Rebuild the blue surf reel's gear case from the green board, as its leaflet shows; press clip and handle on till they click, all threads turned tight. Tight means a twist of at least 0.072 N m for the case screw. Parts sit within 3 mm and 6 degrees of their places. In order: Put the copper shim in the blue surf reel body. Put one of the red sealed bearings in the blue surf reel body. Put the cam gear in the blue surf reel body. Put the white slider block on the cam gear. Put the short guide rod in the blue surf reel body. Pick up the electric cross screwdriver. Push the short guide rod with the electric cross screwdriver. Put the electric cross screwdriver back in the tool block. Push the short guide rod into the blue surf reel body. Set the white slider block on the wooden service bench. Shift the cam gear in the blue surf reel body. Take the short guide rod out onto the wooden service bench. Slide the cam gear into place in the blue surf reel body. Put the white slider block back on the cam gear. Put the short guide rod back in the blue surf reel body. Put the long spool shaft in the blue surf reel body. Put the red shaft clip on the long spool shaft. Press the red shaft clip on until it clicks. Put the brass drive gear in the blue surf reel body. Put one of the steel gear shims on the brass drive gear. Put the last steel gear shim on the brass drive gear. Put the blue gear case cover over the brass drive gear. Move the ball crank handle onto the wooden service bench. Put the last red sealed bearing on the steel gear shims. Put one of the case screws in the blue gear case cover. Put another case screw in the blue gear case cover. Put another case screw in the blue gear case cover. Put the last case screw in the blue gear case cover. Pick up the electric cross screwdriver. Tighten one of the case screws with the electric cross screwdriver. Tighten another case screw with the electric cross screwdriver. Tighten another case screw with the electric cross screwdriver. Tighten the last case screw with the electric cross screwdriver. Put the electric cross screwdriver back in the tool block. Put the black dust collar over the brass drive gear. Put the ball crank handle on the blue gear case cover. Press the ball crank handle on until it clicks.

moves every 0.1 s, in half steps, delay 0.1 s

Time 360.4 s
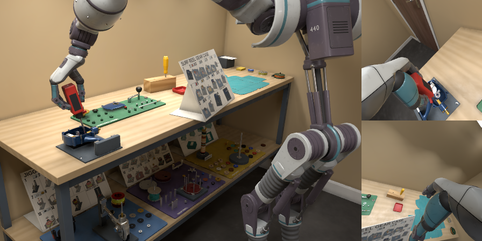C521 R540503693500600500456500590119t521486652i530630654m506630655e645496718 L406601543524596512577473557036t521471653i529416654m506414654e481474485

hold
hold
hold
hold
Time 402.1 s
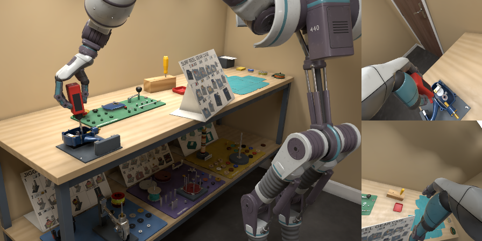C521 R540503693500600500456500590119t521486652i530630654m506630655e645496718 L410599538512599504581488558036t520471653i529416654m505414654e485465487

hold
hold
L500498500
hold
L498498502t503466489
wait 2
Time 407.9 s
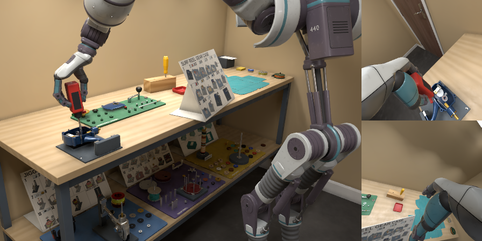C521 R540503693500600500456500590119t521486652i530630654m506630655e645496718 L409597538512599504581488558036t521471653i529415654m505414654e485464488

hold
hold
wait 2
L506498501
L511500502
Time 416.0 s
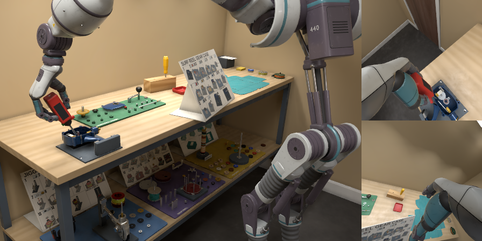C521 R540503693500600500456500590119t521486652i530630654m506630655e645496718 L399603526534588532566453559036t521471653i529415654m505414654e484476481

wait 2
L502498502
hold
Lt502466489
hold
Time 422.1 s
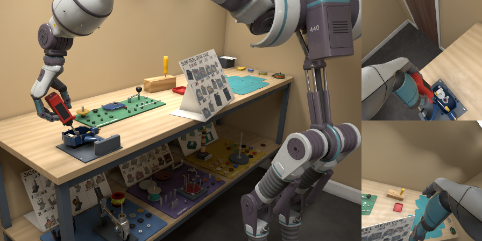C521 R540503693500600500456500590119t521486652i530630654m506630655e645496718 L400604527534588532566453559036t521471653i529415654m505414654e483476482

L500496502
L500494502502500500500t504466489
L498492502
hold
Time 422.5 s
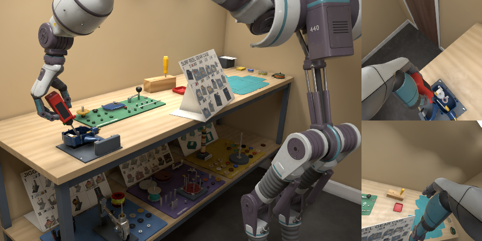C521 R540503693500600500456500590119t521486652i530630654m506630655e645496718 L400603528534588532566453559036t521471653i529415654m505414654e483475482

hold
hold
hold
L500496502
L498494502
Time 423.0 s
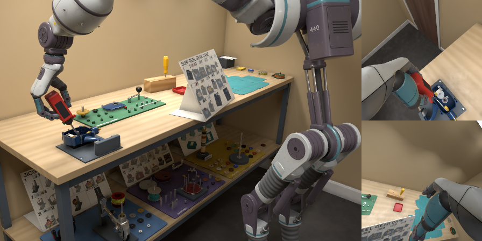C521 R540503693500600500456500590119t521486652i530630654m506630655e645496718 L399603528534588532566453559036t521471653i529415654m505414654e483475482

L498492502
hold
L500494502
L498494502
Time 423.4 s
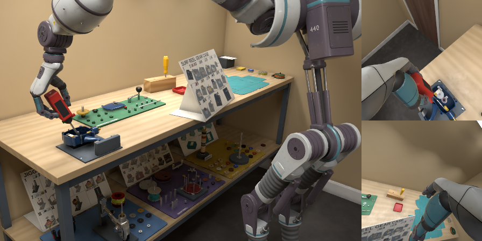C521 R540503693500600500456500590119t521486652i530630654m506630655e645496718 L399602528534588532566453559036t521471653i529415654m505414654e483475482

hold
hold
hold
L500496502
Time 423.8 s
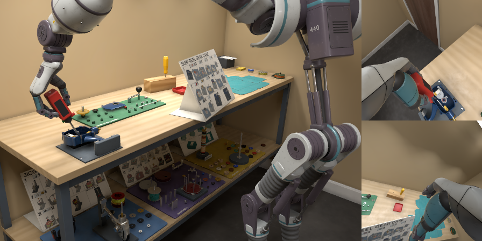C521 R540503693500600500456500590119t521486652i530630654m506630655e645496718 L399601528534588532566453559036t521471653i529415654m505414654e483475482

hold
L501494504
L499494504
L498494502
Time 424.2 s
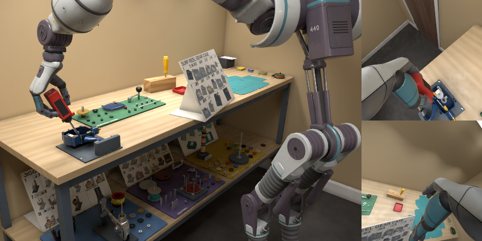C521 R540503693500600500456500590119t521486652i530630654m506630655e645496718 L399601529534588532566453559036t521471653i529415654m505414654e483475482

L500494502
L500496502
hold
hold
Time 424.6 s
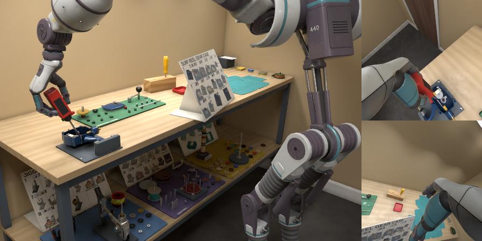C521 R540503693500600500456500590119t521486652i530630654m506630655e645496718 L398600529534588532566453559036t521471653i529415654m505414654e483475482

hold
L500496502
L499496504
L499496504
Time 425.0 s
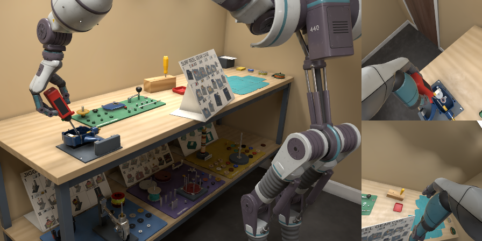C521 R540503693500600500456500590119t521486652i530630654m506630655e645496718 L398600529534588532566453559036t521471653i529415654m505414654e483475482

L499496504
hold
L498496502
L500496502
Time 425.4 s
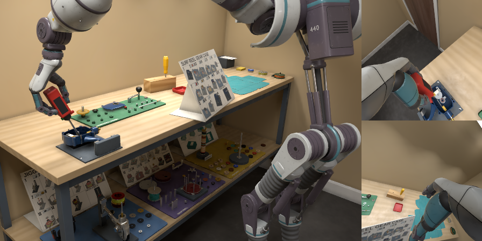C521 R540503693500600500456500590119t521486652i530630654m506630655e645496718 L397599530534588532566453559036t521471653i529415654m505414654e483475482

Lt502466489
hold
hold
L498498502
hold
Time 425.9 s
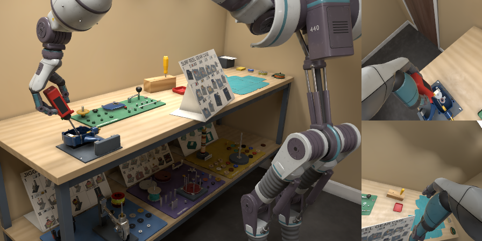C521 R540503693500600500456500590119t521486652i530630654m506630655e645496718 L397599530534588532566453559036t521471653i529415654m505414654e483475482

L497498505
L497498505
L499498504
L499498504
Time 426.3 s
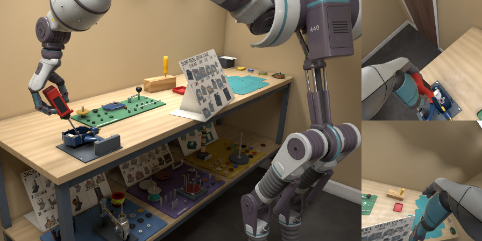C521 R540503693500600500456500590119t521486652i530630654m506630655e645496718 L397599531534588532566453559036t521471653i529415654m505414654e483476482

hold
L500498502
hold
hold
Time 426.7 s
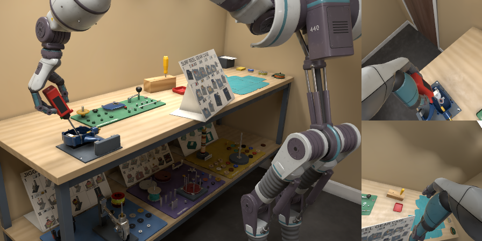C521 R540503693500600500456500590119t521486652i530630654m506630655e645496718 L396599531534588532566453559036t521471653i529415654m505414654e482476483

L500498502
L499498504
L499498506
L499498506
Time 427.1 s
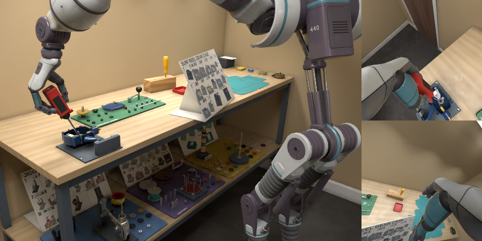C521 R540503693500600500456500590119t521486652i530630654m506630655e645496718 L396599532534588532566453559036t521471653i529415654m505414654e482476483

L499500504
L499500504
hold
hold
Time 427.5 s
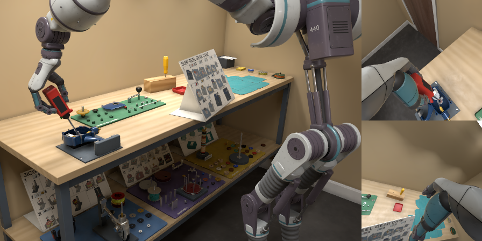C521 R540503693500600500456500590119t521486652i530630654m506630655e645496718 L396599533534588532566453559036t521471653i529415654m505414654e481477483

hold
L500498500
L500498498
L500500498
L500500498
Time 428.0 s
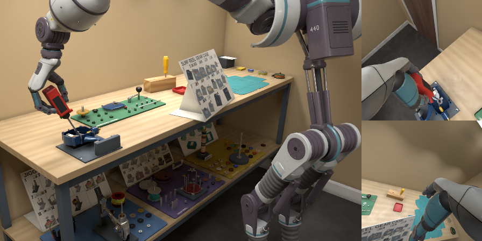C521 R540503693500600500456500590119t521486652i530630654m506630655e645496718 L396599533534588532566453559036t521471653i529415654m505414654e481477483

hold
L500500500
L500500500
L500500498
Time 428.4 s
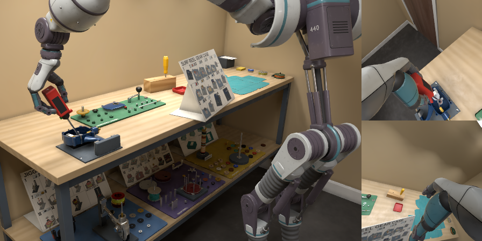C521 R540503693500600500456500590119t521486652i530630654m506630655e645496718 L395600532534588532566453559036t521471653i529415654m505414654e481477483

hold
L498498498
hold
hold
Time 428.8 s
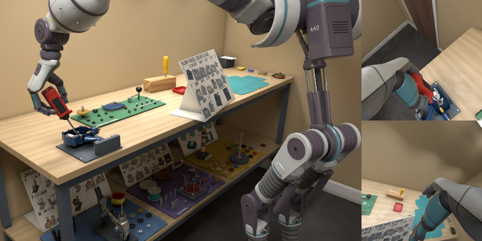C521 R540503693500600500456500590119t521486652i530630654m506630655e645496718 L395600532534588532566453559036t521471653i529415654m505414654e481477483

L498496498
hold
L496496499
L496496499
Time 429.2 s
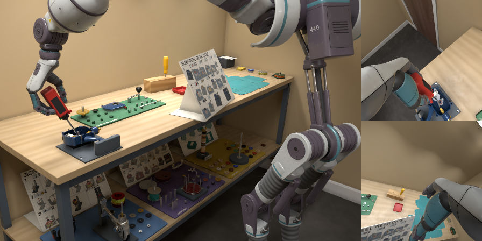C521 R540503693500600500456500590119t521486652i530630654m506630655e645496718 L395600532534588532566453559036t521471653i529415654m505414654e481477483

L497494496
L498494498
L498490498
L500486498
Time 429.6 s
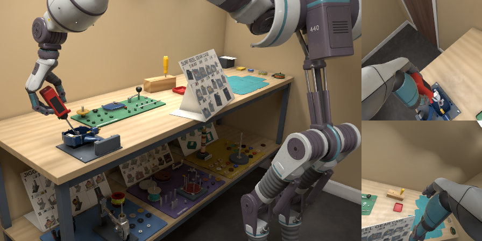C521 R540503693500600500456500590119t521486652i530630654m506630655e645496718 L394599531534588532566453559036t521471653i529415654m505414654e481478483

hold
L502494498
hold
hold
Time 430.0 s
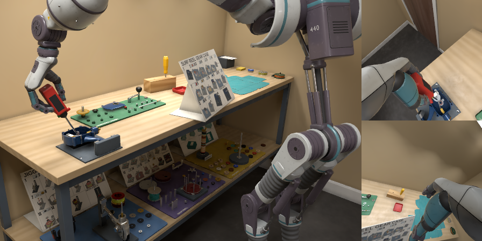C521 R540503693500600500456500590119t521486652i530630654m506630655e645496718 L394598531534588532566453559036t521471653i529415654m505414654e481477483

hold
L503484504499504504500
L508468509496508509500
L517450513493512516500e529460490
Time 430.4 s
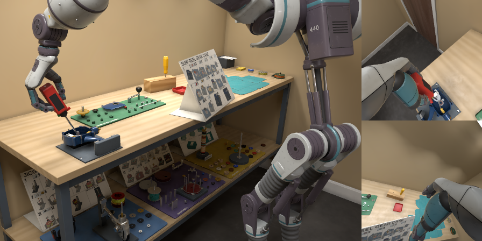C521 R540503693500600500456500590119t521486652i530630654m506630655e645496718 L394596531533589531568455558036t521471653i529415654m505414654e482476483

L524442518492516520500e537454489
L511456516493520516500
L494482511495522507500
L482496514498522502500
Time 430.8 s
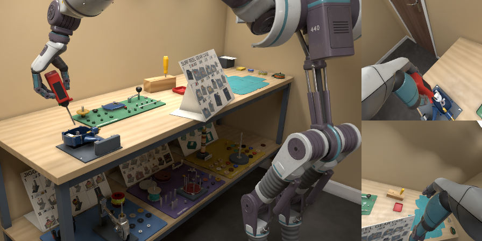C521 R541503693500600500456500590119t521486652i530630654m506630655e645496718 L397587534526594522580467550036t521471653i529415654m505414654e488468481

L479498516498522502500
L481494518497520505500
L484492521497520505500
L483488538497526507500
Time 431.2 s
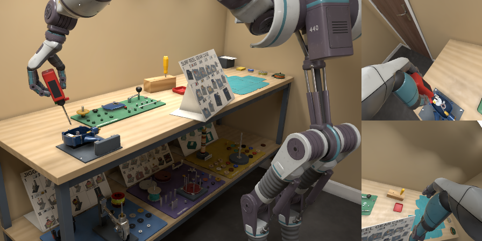C521 R539503693500600500456500590119t521486652i530630654m506630655e645496718 L392586537526595516588470538036t521471653i529415654m505414654e486470482

L479486559498532509500
L481488579498536509500
L486490594498534509500
L493490603498532509500
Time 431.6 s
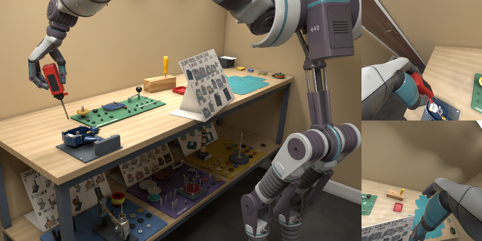C521 R540503693500600500456500590119t521486652i530630654m506630655e645496718 L388584551524597507596475516036t521471653i529415654m505414654e482474484

L502488607500530508500
L509488612501526506500
L513488611501524506500
L517490609501522506500
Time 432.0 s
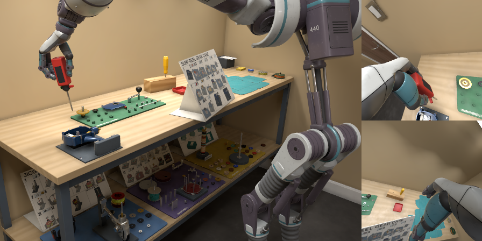C521 R540503693500600500456500590119t521486652i530630654m506630655e645496718 L388582574520598502598480495036t521471653i529415654m505414654e475480489

L518492606501520506500
L521494608501518504500e464562527
L522494606501516504500
L521492586501514504500
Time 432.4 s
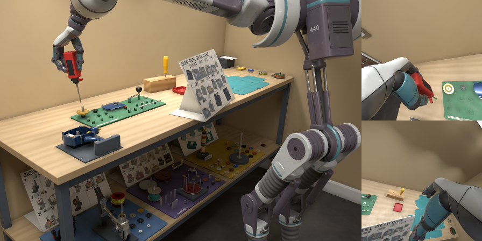C521 R540503693500600500456500590119t521486652i530630654m506630655e645496718 L392581598516599499597484481036t521471653i529415654m505414654e468491495

L517494566500510502500
L515494556502508502500
L517496558502508502500
L523494575501512504500
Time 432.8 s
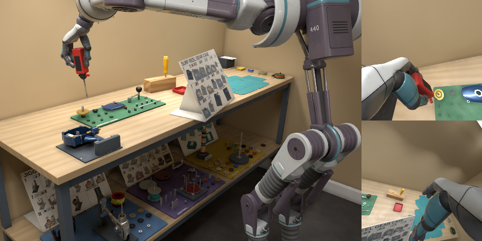C521 R540503693500600500456500590119t521486652i530630654m506630655e645496718 L396580612514599498595486473036t521471653i529415654m505414654e462502501

L525496587501512504500
L518496562500508502500
L506498523
hold
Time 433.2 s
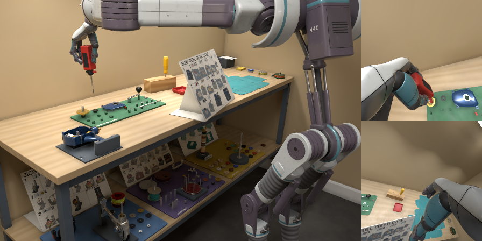C521 R540504693500600500456500590119t521486652i530630654m506630655e645496718 L399580627512599497593488466036t521471653i529415654m505414654e457518509

hold
hold
hold
hold
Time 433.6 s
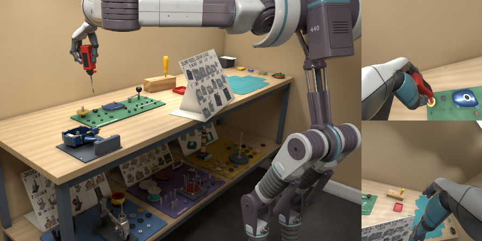C521 R540503692500600500456500590119t521486652i530630654m506630655e645496718 L399579626512599498593488466036t521471653i529415654m505414654e457517509

L500500500
hold
hold
hold
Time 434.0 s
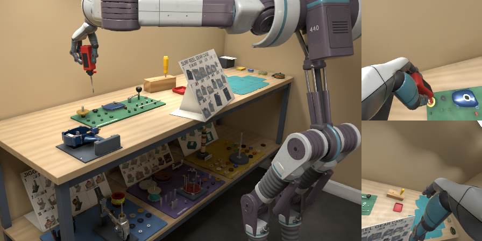C521 R540503693500600500456500590119t521486652i530630654m506630655e645496718 L399580626512599498593488466036t521471653i529415654m505414654e457517509

hold
L513496544500506500500
L527496588500510502500
L537498609501512504500e480604585
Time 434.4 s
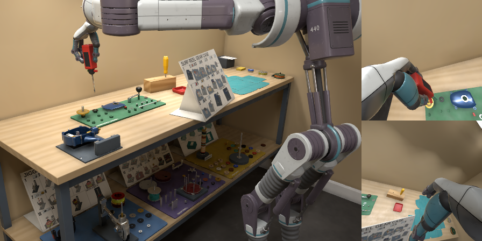C521 R540503692500600500456499590119t521486652i530630654m506630655e645496718 L402579635512599498592488463036t521471653i529416654m505414654e455527516

L537496609501512504500e485588590
L539492607501514504500e488576598
L542494604500512502500e493566599
L542494602501512504500
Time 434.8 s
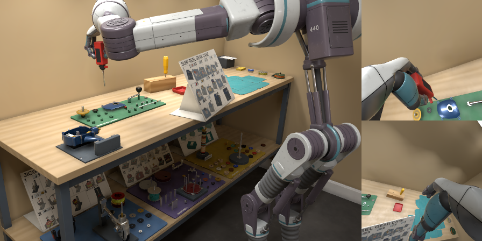C521 R540503693500600500456500590119t521486652i530630654m506630655e645496718 L409579655509600497589490455036t521471653i529416654m505414654e453541530

L542494602501512504500
L544496600501510504500
L543494598502510502500
L547496597502512502500
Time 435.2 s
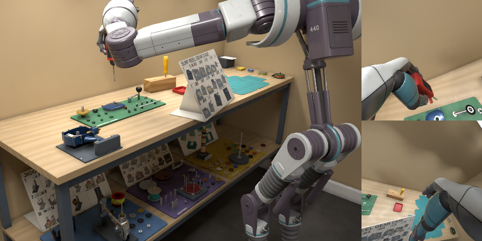C521 R540503693500600500456500590119t521486652i530630654m506630655e645496718 L418577677507600497585492448036t521471653i529416654m505414654e453551552

L549496598501510504500
L551496598501510504500e515514589
L551496596503510504500e516508582
L552496592503510504500
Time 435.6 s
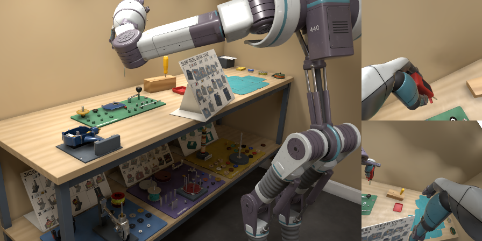C521 R540503693500600500456500590119t521486652i530630654m506630655e645496718 L428577698505600497581494441036t521471653i529416654m505414654e456556572

L556496591502510502500
L560496590502510502500
L566496589503510504500
L573498586503512504500e528502572
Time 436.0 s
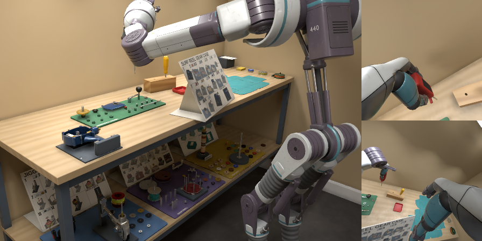C521 R540503693500600500456500590119t521486652i530630654m506630655e645496718 L442577720503600498576496435036t521471653i529416654m505414654e462558595

L578496579503512504500e529500568
L586496565503512504500e527504556
L588498546502510502500e524508540
L569500521502508502500
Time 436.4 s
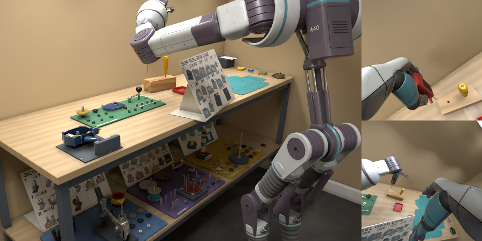C521 R540503693500600500456500590119t521486652i530630654m506630655e645496718 L458577734501600498570498429036t521471653i529416654m505414654e467558605

L542498504
L518500497502502500500
L507498497
hold
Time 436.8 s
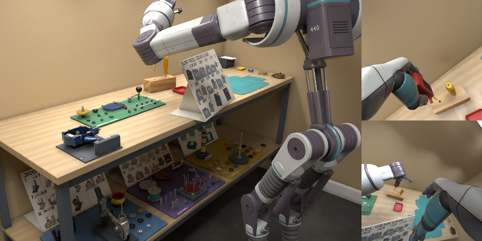C521 R540503693500600500456500590119t521486652i530630654m506630655e645496718 L466577735500600500568500427036t521471653i529416654m505414654e469560608

hold
hold
L500498500
hold
hold
